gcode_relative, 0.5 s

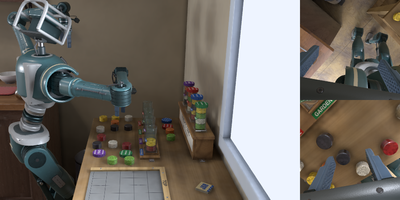R 353 -218 123, -2 2 -100, -82 -58 0, 57. L 240 258 414, 0 0 -100, 0 -100 0, 110. Base. Camera -446 -1796 761, 50 81 -31, 85 -52 2

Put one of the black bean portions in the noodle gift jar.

T1 G91 G1 X-1.7 Y56.1 Z-61.1 A-0.9 B-1.0 C-2.9 S56.7
